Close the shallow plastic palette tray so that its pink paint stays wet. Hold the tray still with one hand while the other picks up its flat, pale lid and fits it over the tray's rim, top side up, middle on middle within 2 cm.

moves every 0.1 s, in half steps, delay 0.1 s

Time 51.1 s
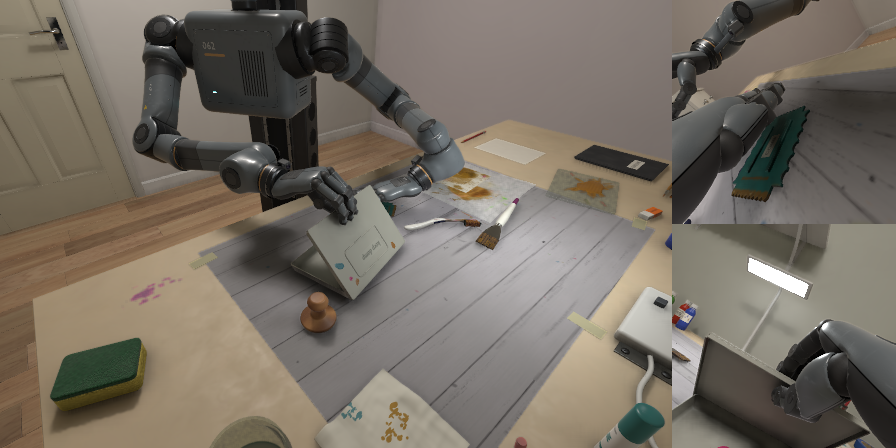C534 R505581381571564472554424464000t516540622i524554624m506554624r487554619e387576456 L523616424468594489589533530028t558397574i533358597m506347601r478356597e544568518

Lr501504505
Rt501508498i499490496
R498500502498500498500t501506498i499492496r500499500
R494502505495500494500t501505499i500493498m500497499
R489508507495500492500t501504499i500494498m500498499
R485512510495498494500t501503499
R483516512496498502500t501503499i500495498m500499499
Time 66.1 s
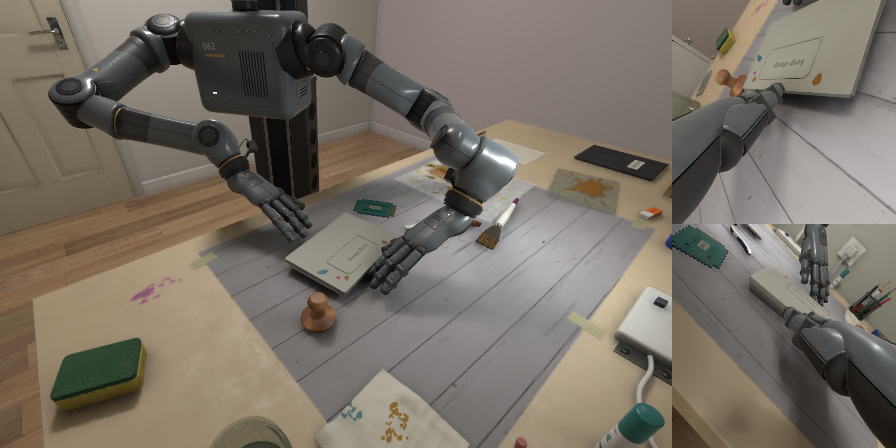C534 R465607405511599492580487441028t558603574i533642596m506653601r478644597e354551448 L541609368510599488594494533028t558397574i533357597m506347601r478356597e558560466

hold
hold
R500500502
hold
hold
R498504502
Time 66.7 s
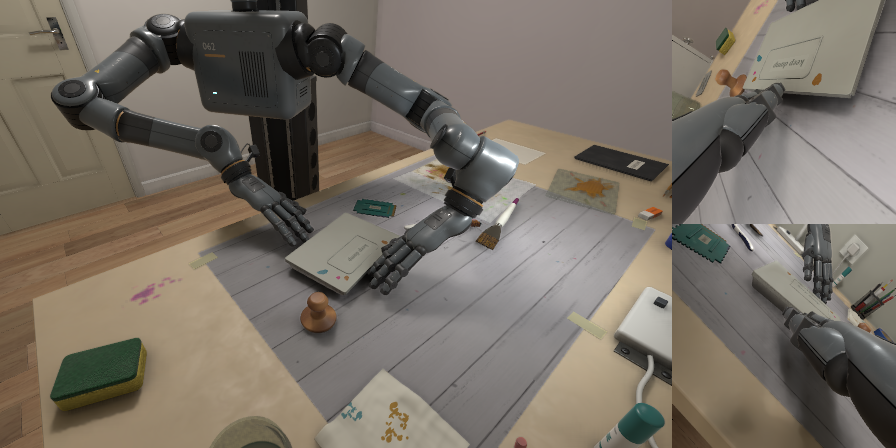C534 R466609405511599492580487441028t558603574i533642596m506653601r478644597e355552448 L541609368510599489594494533028t558397574i533357597m506347601r478356597e558560466

R496508504
R496510504
R498510502
R500510500
R500508500
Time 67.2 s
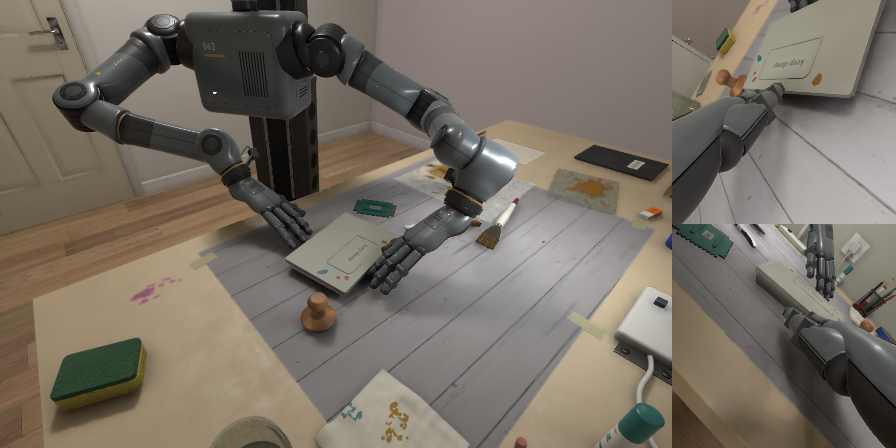C534 R465611406511599492580487441028t558603574i533642596m506653601r478644597e355553449 L541609368510599488594494533028t558397574i533357597m506347601r478356597e558560466

R500506500
R502506500
R502506500
hold
R500504498m500499502
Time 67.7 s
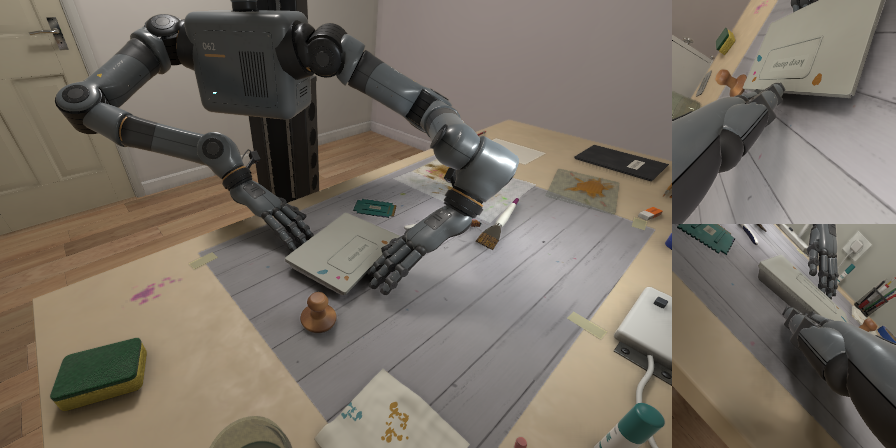C534 R466613406511599492580487441028t558603574i533642596m506653600r478644597e355554449 L541609368510599488594494533028t558397574i533357597m506347601r478356597e558560466

R500506498
R500506500m500499502
R500500500
R500498500m500499501
Rm500500499
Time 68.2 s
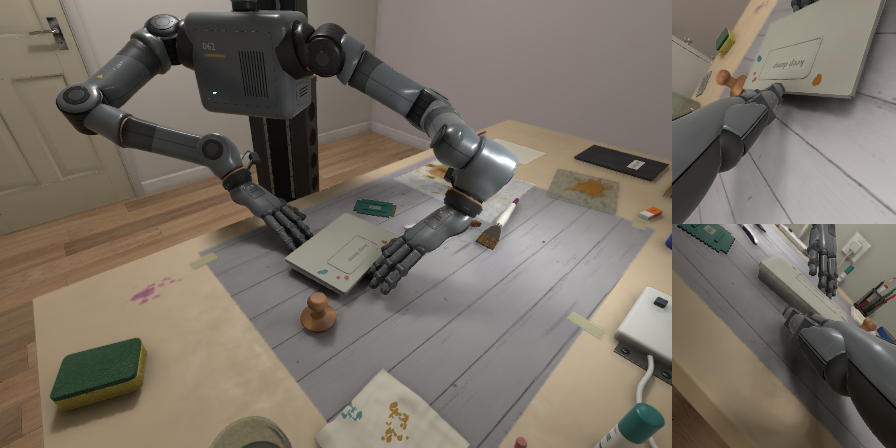C534 R466613405511599492580486441029t558603574i533642596m506654601r478644597e355555449 L541609368510599488594494533028t558397574i533357597m506347601r478356597e558560466

Rm500500499
Rm500498502
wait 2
R502500498
R504498498
R504498496m500498502
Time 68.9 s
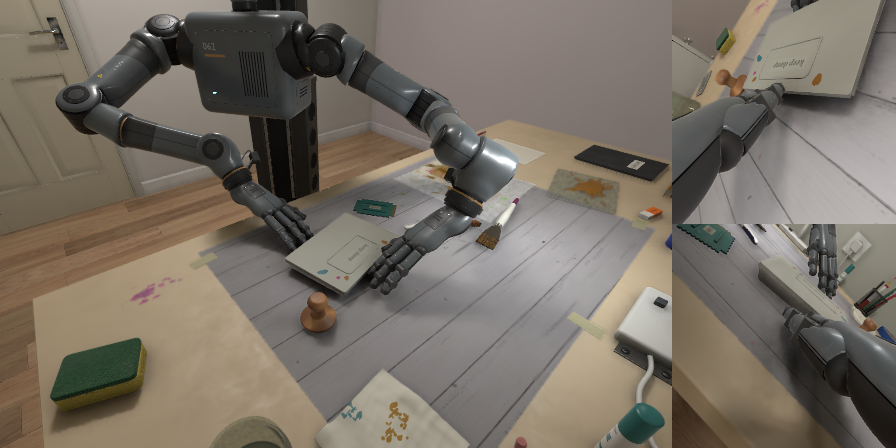C534 R466613405511599492580486441028t558603574i533642596m506653601r478644597e355555449 L541609368510599488594494533028t558397574i533357597m506347601r478356597e558560466

R506500495m500499502
R506502495m500499502
R506502495m500499501
R506500497m500499500
R506502497
